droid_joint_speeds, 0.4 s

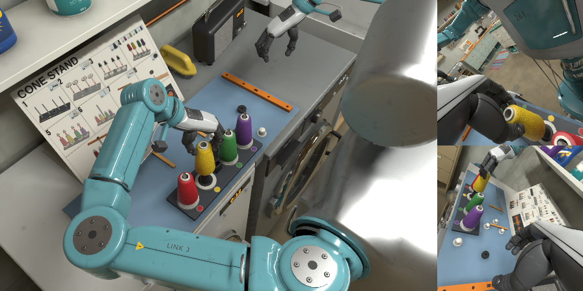R joints 97 78 -81 112 107 -64 -23, 446 -306 213, 1 0 -100, 57 82 0, 51, tips 15 14 124, 22 80 125, 4 80 125. L joints 91 32 -80 97 118 -76 -58, 414 55 176, -1 -2 -100, 51 86 -2, 31, tips 15 -25 124, 21 -71 125, 4 -71 125. Torso joints 310. Base. Camera 64 435 859, 38 -47 -79, -78 -62 0

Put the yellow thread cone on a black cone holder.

[0.00, 0.00, 0.00, 0.00, 0.00, 0.00, 0.00, 0.46, 0.000, 0.000, 0.000, 0.000, 0.000, 0.000, 0.000, 0.000, 0.000, -0.17, 0.00, -0.10, -0.02, -0.13, 0.14, -0.12, 0.83, 0.000, 0.000, 0.000, 0.000, 0.000, 0.000, 0.000, 0.000, 0.000, -0.001, 0.000, 0.000, 0.000]
